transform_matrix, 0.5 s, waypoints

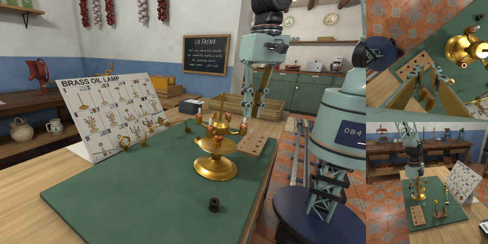R 542 -381 179, 1 0 -100, 70 -71 1, 20. Camera 1180 -260 355, -79 -50 -35, -55 84 3
matrix: 0.710 0.704 0.012 0.542 0.704 -0.710 0.003 -0.381 0.011 0.006 -1.000 0.179; gripper: 0.020

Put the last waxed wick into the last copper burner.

matrix: 0.709 0.705 -0.001 0.392 0.705 -0.709 0.005 -0.398 0.003 -0.004 -1.000 0.088; gripper: 0.023
